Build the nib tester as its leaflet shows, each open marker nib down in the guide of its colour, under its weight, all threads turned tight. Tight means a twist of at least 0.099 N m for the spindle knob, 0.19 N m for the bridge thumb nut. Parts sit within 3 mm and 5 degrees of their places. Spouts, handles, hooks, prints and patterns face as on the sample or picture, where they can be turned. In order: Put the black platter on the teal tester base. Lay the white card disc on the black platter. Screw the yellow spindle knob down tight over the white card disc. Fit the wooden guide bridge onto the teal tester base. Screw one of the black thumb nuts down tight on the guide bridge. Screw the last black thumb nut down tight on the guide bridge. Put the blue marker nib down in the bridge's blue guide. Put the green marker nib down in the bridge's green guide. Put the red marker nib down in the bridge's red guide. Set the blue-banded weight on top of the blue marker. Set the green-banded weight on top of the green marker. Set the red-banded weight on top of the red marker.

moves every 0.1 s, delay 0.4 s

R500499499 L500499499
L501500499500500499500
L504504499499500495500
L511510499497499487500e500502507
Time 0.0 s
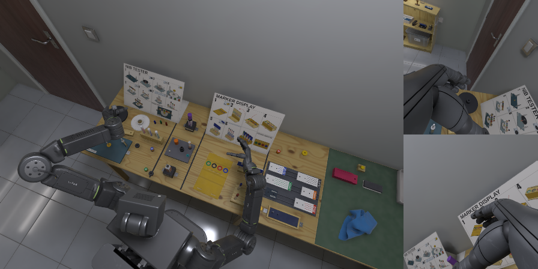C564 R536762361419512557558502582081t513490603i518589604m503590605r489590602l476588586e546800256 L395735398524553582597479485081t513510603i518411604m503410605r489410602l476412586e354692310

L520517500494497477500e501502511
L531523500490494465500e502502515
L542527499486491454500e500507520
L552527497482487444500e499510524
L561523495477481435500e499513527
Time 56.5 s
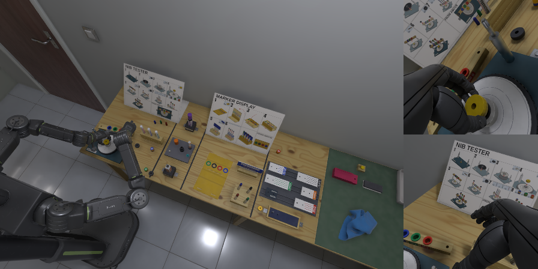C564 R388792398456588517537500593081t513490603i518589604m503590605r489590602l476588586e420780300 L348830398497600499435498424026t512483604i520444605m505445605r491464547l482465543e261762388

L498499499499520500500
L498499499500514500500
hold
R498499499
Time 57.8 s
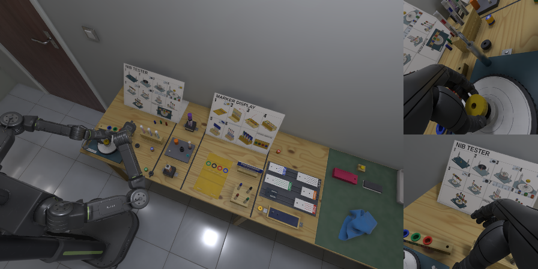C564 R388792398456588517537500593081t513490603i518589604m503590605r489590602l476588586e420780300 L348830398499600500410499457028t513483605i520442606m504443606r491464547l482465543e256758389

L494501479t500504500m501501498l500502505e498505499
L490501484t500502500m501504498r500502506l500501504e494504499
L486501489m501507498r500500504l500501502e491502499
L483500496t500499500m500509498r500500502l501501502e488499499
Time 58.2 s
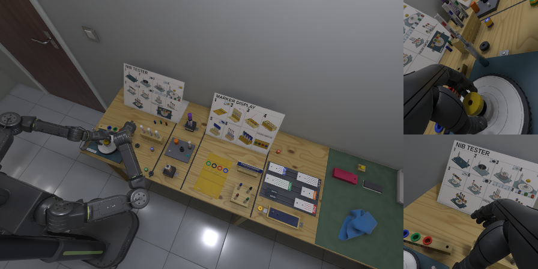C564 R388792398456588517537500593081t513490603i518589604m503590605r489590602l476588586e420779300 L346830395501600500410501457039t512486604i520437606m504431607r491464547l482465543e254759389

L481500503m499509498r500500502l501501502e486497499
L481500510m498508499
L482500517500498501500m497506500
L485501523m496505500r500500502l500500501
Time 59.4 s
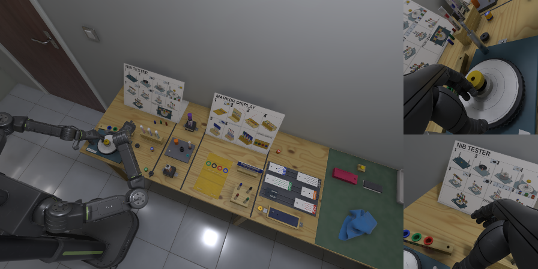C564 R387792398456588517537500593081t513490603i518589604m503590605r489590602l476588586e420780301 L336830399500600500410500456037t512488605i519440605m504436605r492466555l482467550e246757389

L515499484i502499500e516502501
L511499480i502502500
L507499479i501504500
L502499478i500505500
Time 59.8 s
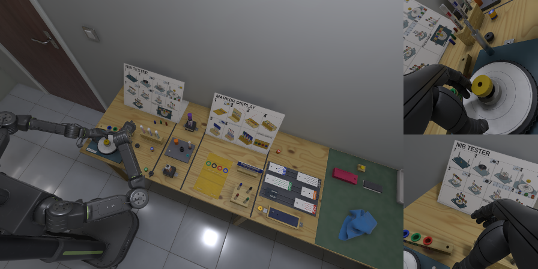C564 R388792398456588517537500593081t513490603i518589604m503590605r489590602l476588586e420780300 L341831400500600500410499456045t512488605i519427605m505433605r492466555l482467550e251758389

L497499480i499505500m501506500
L491499484m500509499
L487500489m500510499
L483500496m499511499
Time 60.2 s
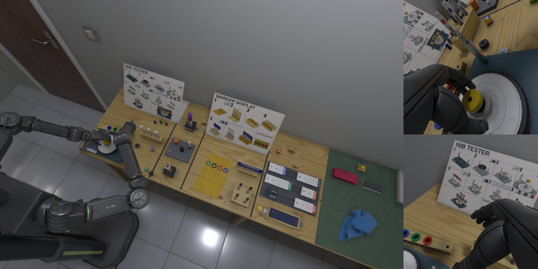C564 R388792398456588517537500593081t513490603i518589604m503590605r489590602l476588586e420780300 L345831394500600500410500456047t512488604i521429605m505427606r492466555l482467550e254759389

L482500503
L481500511m498507499
L482501517m497505499
L485501522
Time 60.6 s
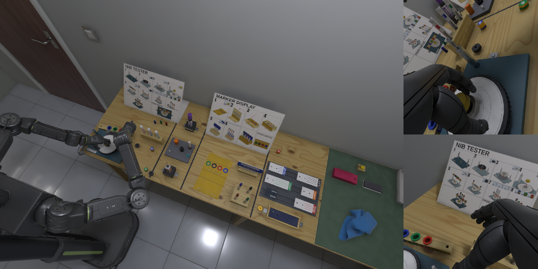C564 R388792398456588517537500593081t513490603i518589604m503590605r489590602l476588586e420780300 L344830389500600500410500457044t512488604i520433605m507430606r492466555l482467550e252760389

L491501522m498495501
L496501523m499494501
L502501520i499493501m500494501e506494502
L507501516i500490501e512493503
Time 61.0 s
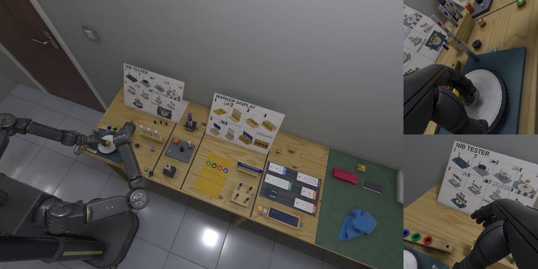C564 R387791398456588517537500593081t513490603i518589604m503590605r489590602l476588586e420780301 L338830391500600500410500457037t512488605i520434605m506443603r492466555l482467550e246759388

L512501510i500488501m501497501e516495503
L515500502i501488501e516500502
L517500496i502489500
L512500495i502494500
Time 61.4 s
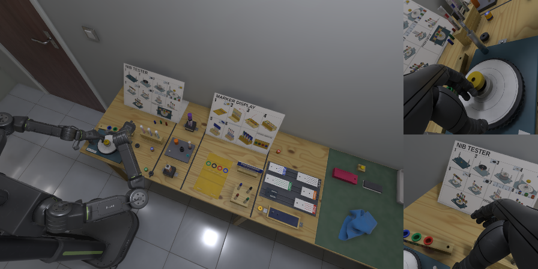C564 R387792398456588517537500593081t513490603i518589604m503590605r489590602l476588586e420780301 L336830399500600500410500456037t512488605i519441605m504436605r492466555l482467550e247756389

L506499496i502498500
Li502501500
Li501503500
Li501505500
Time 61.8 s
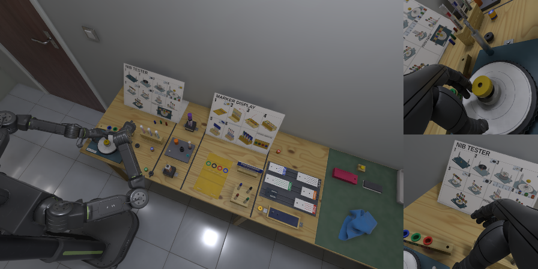C564 R388792398456588517537500593081t513490603i518589604m503590605r489590602l476588586e420780300 L341831400500600500410499456044t512488605i519428605m505434606r492466555l482467550e252757389

Li500506500
L500500498i500507500
L501500496i500508500
L502500494i500509500
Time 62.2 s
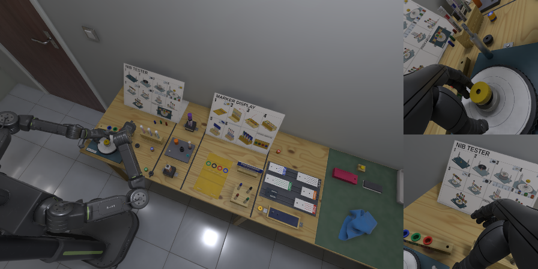C564 R388792398456588517537500593081t513490603i518589604m503590605r489590602l476588586e420780300 L342831400500600500410499456045t512488604i521427605m505434606r492466555l482467550e252757389

L502500492i500509500
L502501491i500510500
L502501490i500510499
L502500489i500511499
L502500489i500512499
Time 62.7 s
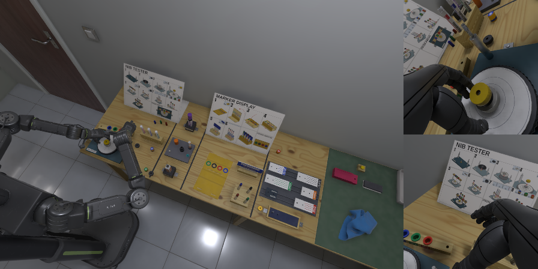C564 R388792398456588517537500593081t513490603i518589604m503590605r489590602l476588586e420780300 L343831399500600500410500456044t512488604i520429605m505434606r492466555l482467550e253757389

L502500489i501513499
L501500488i501514499
L501500487m501502499
L500500486i500514498
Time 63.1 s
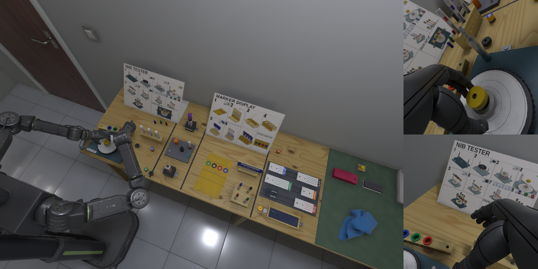C564 R388792398456588517537500593081t513490603i518589604m503590605r489590602l476588586e420780300 L344831397500600500410500455045t512488604i519429605m505432606r492466555l482467550e253758389

L499499498500500500500m502504499
L500499500500501500500i499514498m504506499
Lm502508499
Lm502508499
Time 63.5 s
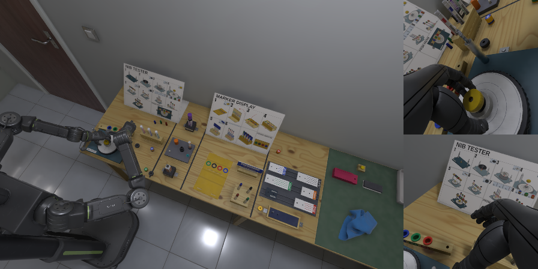C564 R388792398456588517537500593081t513490603i518589604m503590605r489590602l476588586e420780300 L345831396500600500411500455045t512488604i521431606m503430606r492466555l482467550e254759389

Li498508499
Li498507499m501507499
Lt500499500m500504499
L500498501499500500500i498502500m500506499
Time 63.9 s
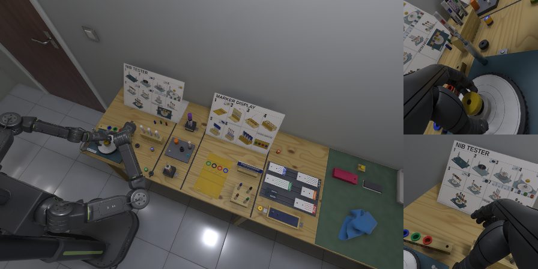C564 R388792398456588517537500593081t513490603i518589604m503590605r489590602l476588586e420780300 L346831395499600500410500456041t512488604i522437605m505431605r492466555l482467550e255759389

L504497502m500507499
L504493503500498500500t500499500i498502500
L503489503501494499500i497501500m500507499
L501488502501488499500i498499500
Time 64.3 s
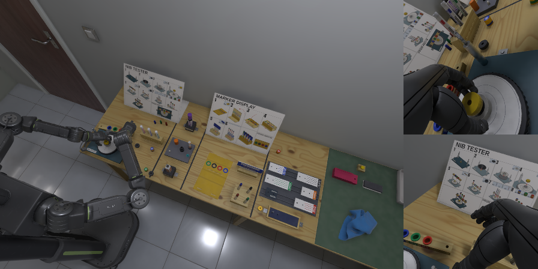C564 R388792398456588517537500593081t513490603i518589604m503590605r489590602l476588586e420780300 L346831396500600500410500456041t512488605i522437605m506431605r492466555l482467550e255759389

L500492501500483500500i500497500m499503499
L500496500500480500500m500497500
L499498500500478500500i501498500m500496501
L499499501500477500500m500496501e510506499
